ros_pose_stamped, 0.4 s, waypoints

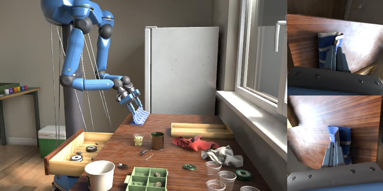R 383 -143 828, 51 -1 -86, -86 1 -51, 3. L 381 90 826, 51 -1 -86, 86 -1 51, 7. Base. Camera 716 -1664 1215, -17 97 -17, 99 17 0
right_pose: {position: {x: 0.3831, y: -0.1428, z: 0.8277}, orientation: {x: -0.678, y: 0.685, z: -0.190, w: 0.187}}
right_gripper: {position: 0.0026}
left_pose: {position: {x: 0.3814, y: 0.0905, z: 0.8259}, orientation: {x: 0.686, y: 0.677, z: 0.188, w: 0.190}}
left_gripper: {position: 0.0069}
base: {forward: 0.0000, left: 0.0000, turn_left: 0.000}

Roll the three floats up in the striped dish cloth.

right_pose: {position: {x: 0.3436, y: -0.1428, z: 0.8014}, orientation: {x: -0.672, y: 0.678, z: -0.210, w: 0.213}}
right_gripper: {position: 0.0058}
left_pose: {position: {x: 0.3419, y: 0.0902, z: 0.8012}, orientation: {x: 0.678, y: 0.671, z: 0.211, w: 0.212}}
base: {forward: 0.0002, left: 0.0000, turn_left: 0.000}
